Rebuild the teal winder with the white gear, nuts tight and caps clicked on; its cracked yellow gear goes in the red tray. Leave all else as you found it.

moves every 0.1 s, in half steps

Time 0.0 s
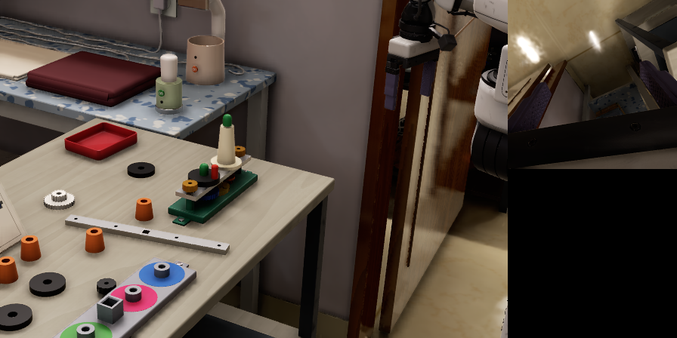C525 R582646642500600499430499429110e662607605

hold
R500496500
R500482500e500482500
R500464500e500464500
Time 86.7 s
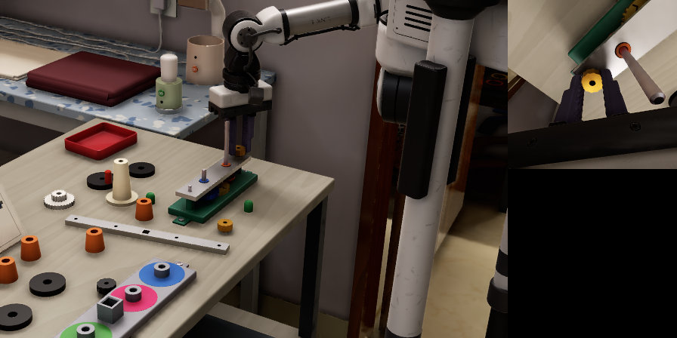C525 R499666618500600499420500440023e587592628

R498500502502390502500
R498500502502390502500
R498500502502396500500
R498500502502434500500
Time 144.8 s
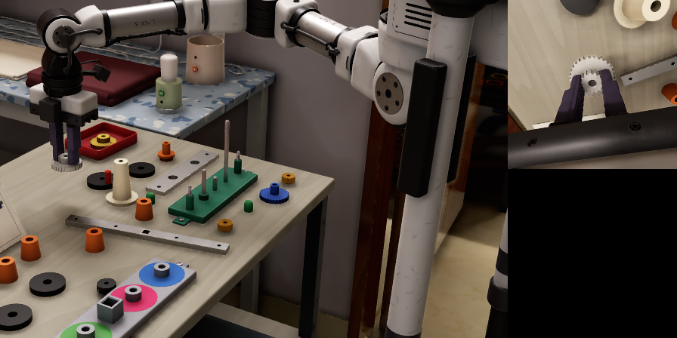C525 R425657588499600500588500453022e512594615

R594442517
R604470518
R608490517500500498500
R608498517
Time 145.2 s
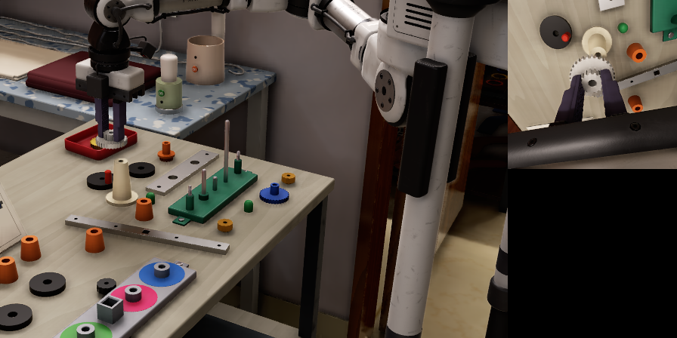C525 R445649591499600500588500453022e530588624

R608500517e601500532
R608502517
R608502517
R606502518
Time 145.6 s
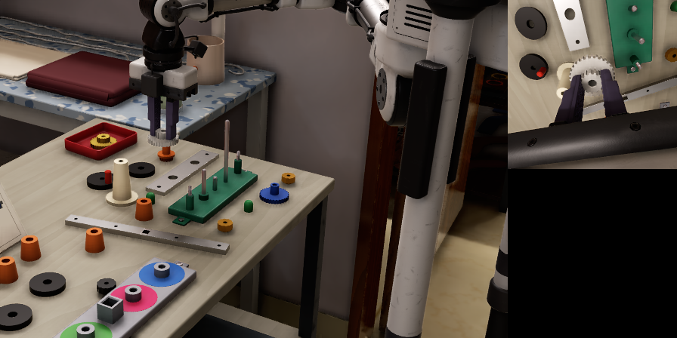C525 R465649595500600500588500453022e552587630

R602506516
R585520515
R565538511
R539560505
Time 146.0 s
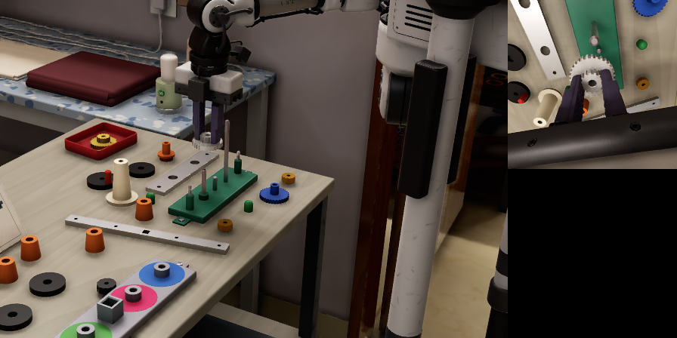C525 R486653598500600500588500453022e570588631

R518570503
R506560502
R500540500e498528504
R498520498
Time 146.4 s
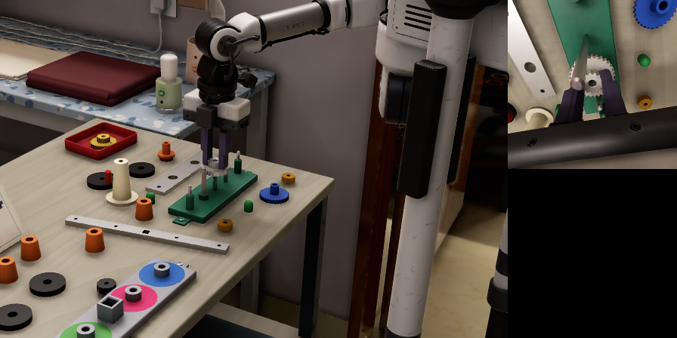C525 R488665598500600500588499453022e572594632

hold
R500500500
hold
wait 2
R500506500
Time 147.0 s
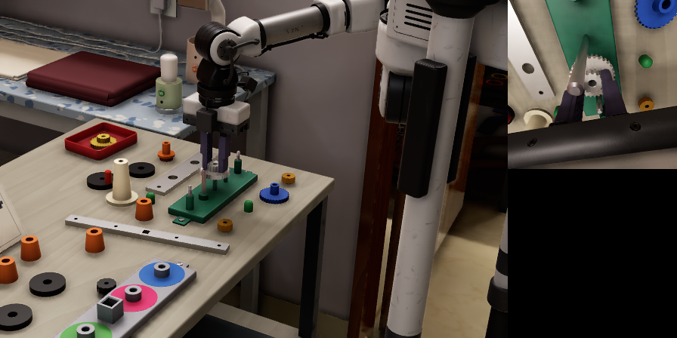C525 R488666598500600500588500453022e571595632

R500512500
R500516500
R500518500
R500524500
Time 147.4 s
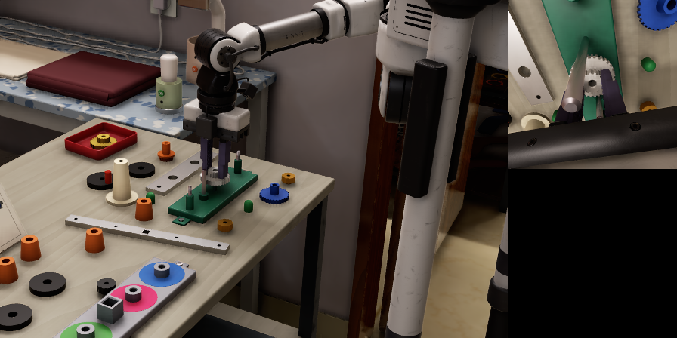C525 R488669598500600500588499453022e571597632

R500528500
R500526500
R500518500
R500510500
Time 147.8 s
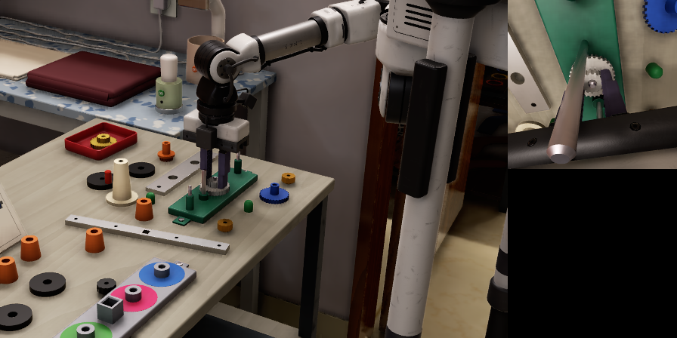C525 R488674598501600500588499453022e571599632

hold
hold
R500500500500500502517
hold
hold
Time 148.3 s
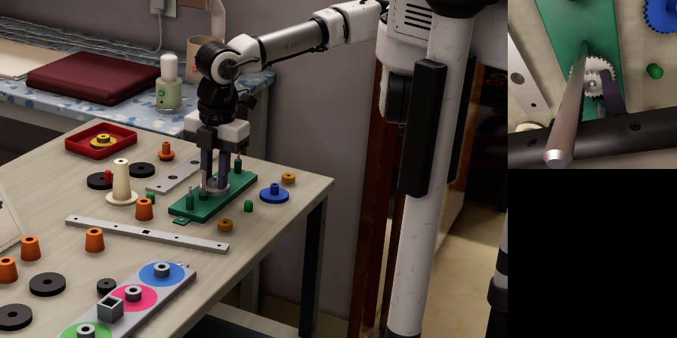C525 R488674598500600500588500453027e571599632

hold
hold
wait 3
R500492500
R500482500
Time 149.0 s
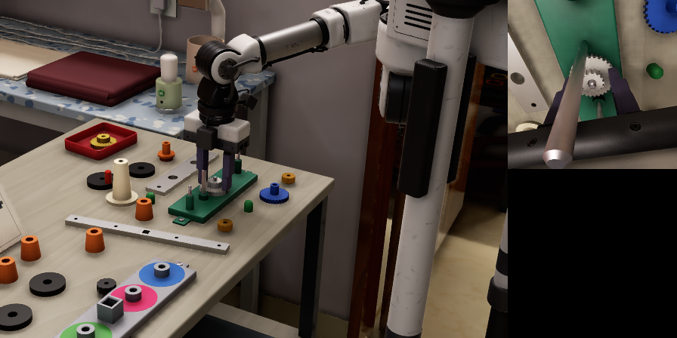C525 R488674598500600500588500453039e571599632

R500466500
R500452500
R502436502500500498500
R502424502
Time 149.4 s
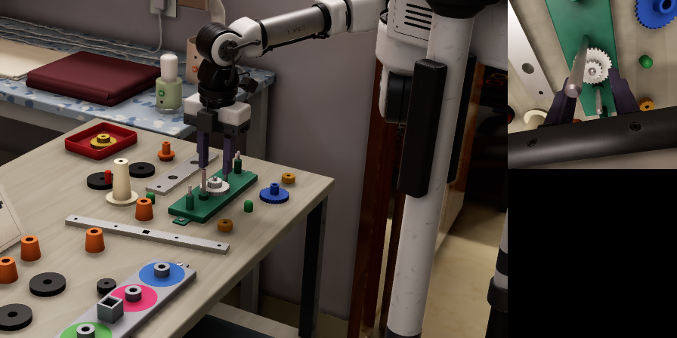C525 R488664598500600500588500453039e572594631

R500420500
R500422502
R496428506502500498500
R491438513504500498490
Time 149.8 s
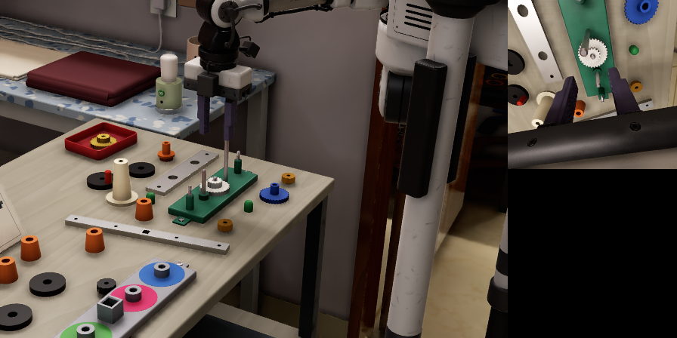C525 R488648599500600500588500453039e573585630

R484454525506500498500
R475470540510500495500e476484498
R466486553513500493500
R459500563517500491500
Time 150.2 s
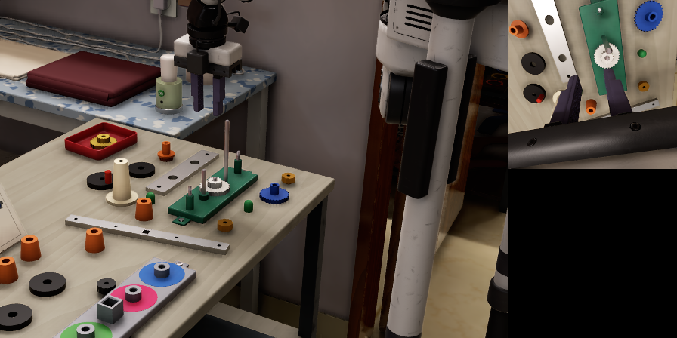C525 R483640606504600506588500453029e568581629

R455514570519500490500
R454528572519500490500
R454546572519500490500
R454562572519500492500
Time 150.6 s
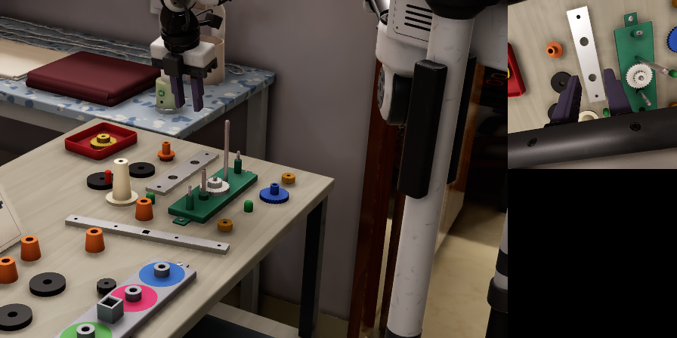C525 R475644619510598518588499453029e556580629

R453574568519500492500
R457578564517500493500
R464572555515500493500
R473560542512498495500
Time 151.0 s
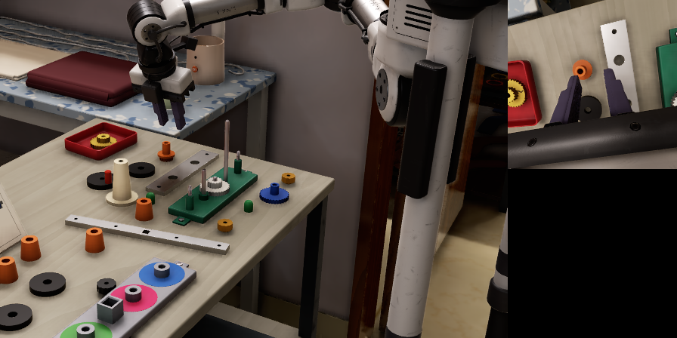C525 R466661635517594531588499453029e543586628

R482542526508498497500
R491528513
R496514506
hold
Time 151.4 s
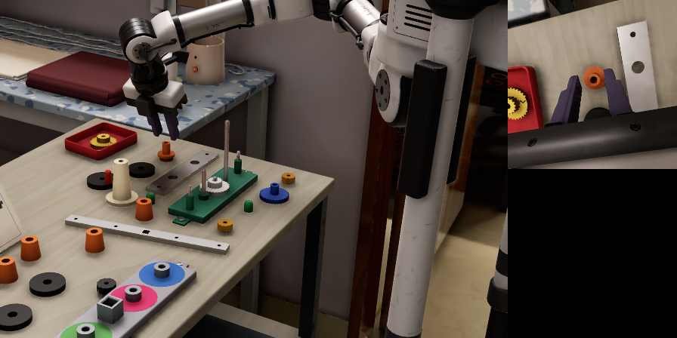C525 R463667638519592534588499453029e539590628

hold
hold
R500504498
R500510498
R498522498
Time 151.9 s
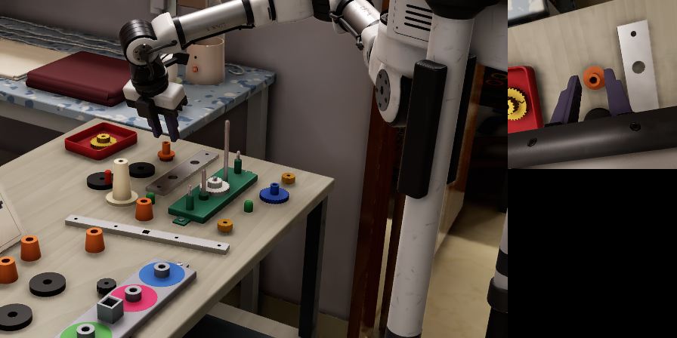C525 R463668638518592534589500453029e539590628

R498532500
R500530500
R500522500
R500512498
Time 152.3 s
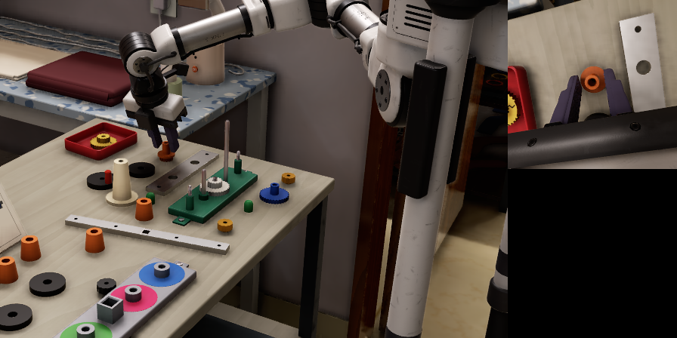C525 R463674638518592534589500453029e538593628

hold
R500500500
R500498500500500500471
hold
R500500500
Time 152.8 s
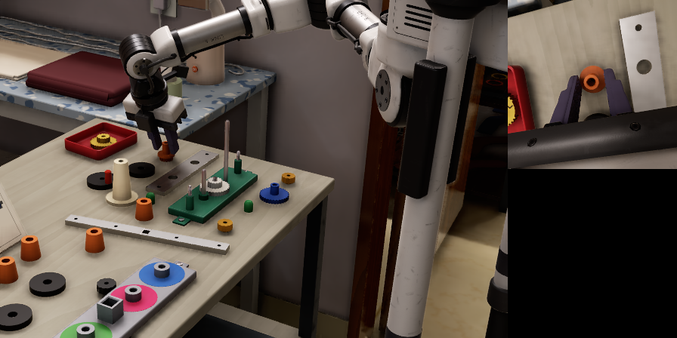C525 R463674638518592534589500453029e538593628

hold
hold
hold
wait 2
R500492500
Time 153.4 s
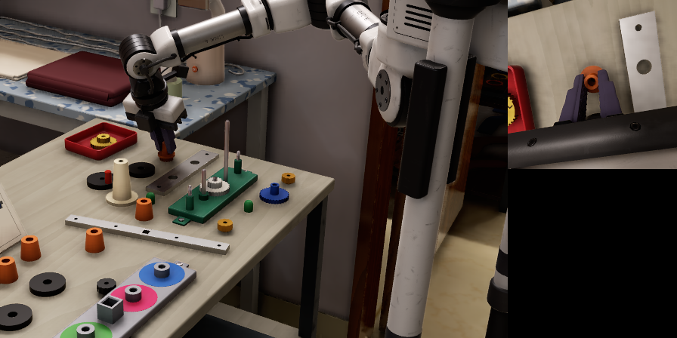C525 R463674638518592534589500453015e538593628

R500482500
R506464496
R513452489
R524436478
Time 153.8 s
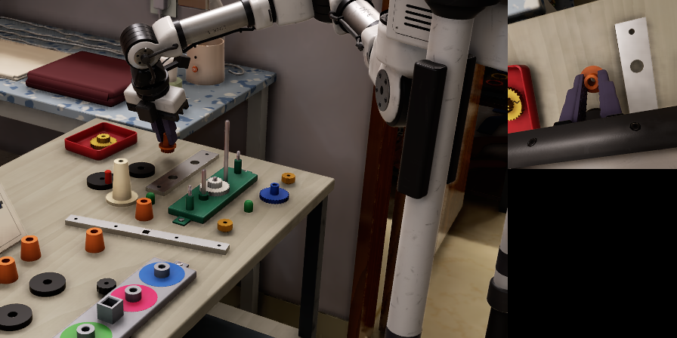C525 R464668637518592534589500454015e540589628

R533426467
R545420456e542454499
R552420450
R556420445
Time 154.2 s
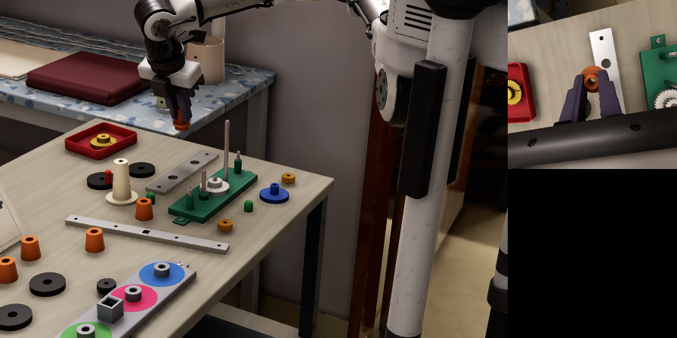C525 R471654630518592534589500454015e549580628

R558420443
R558426443
R558436443500502498500
R554450448
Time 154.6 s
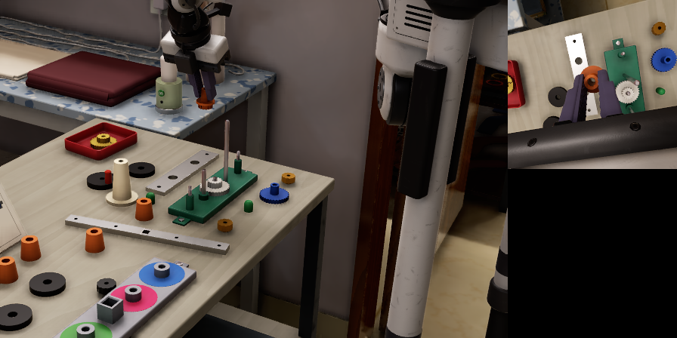C525 R484636616518592534589500453015e559569625

R548464452
R537484463500500500500
R526500474
R515520485
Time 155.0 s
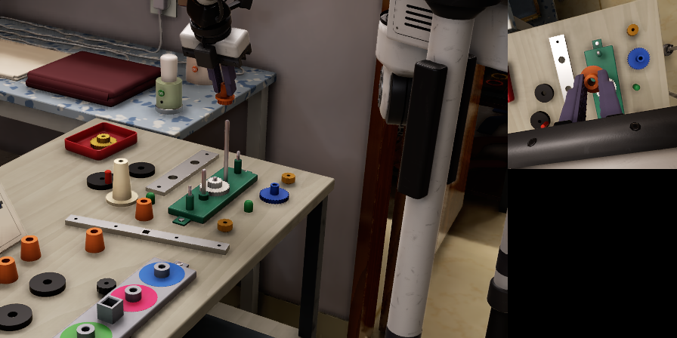C525 R492632608518592535589500453015e564565624

R506530494
R500530498e495520510
R500522500
hold
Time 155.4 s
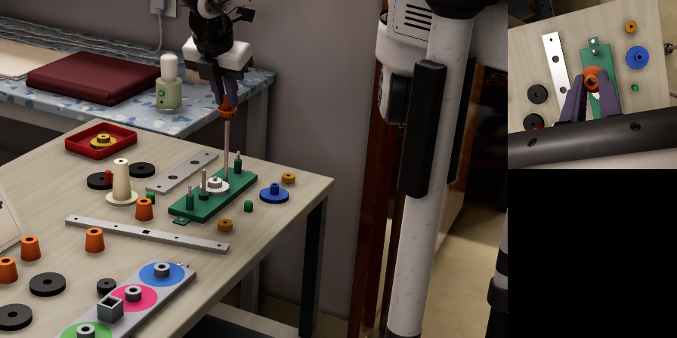C525 R493637607518592535588500453015e563568625

R500504500
hold
hold
R500506498
R500514498
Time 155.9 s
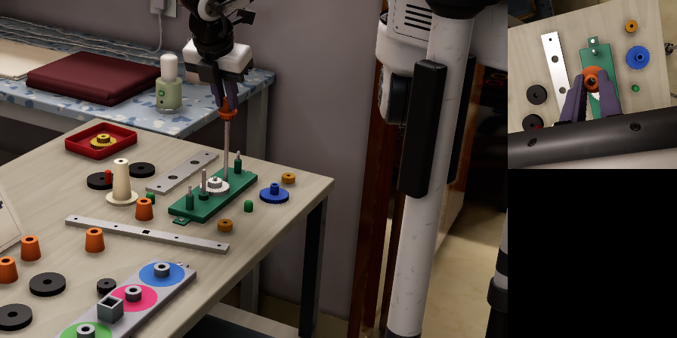C525 R493638607518592535588500453015e563569625

R500518498
R500520498
R500532498
R500548500
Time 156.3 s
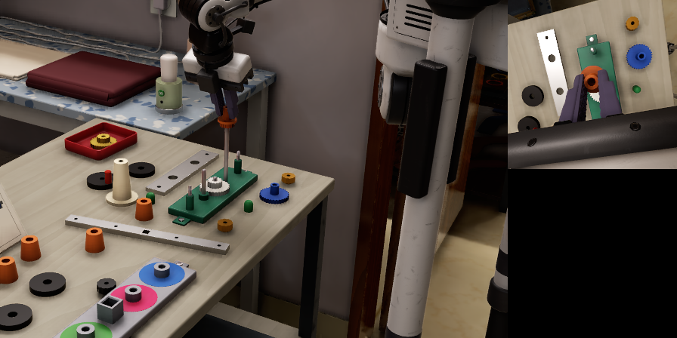C525 R493643607518592535588500453015e562571626

R500564500
R500572500
R500574498
R500574498
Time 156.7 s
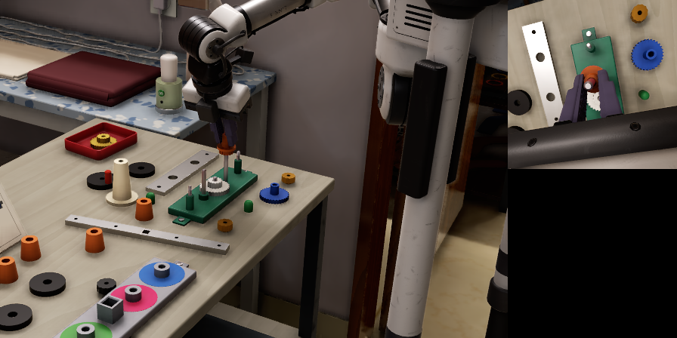C525 R493658607519592535588500453015e558577628

R500566498498500500500
R500556498
R500540498
R500524498
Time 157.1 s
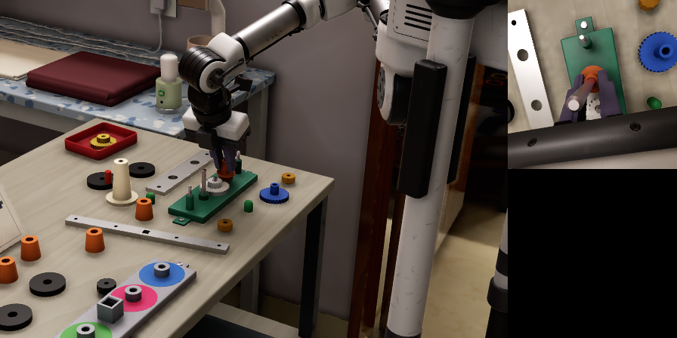C525 R493670607519592535588500453015e555584630

R500510498
hold
R500502498
hold
R500502498500500500513
hold
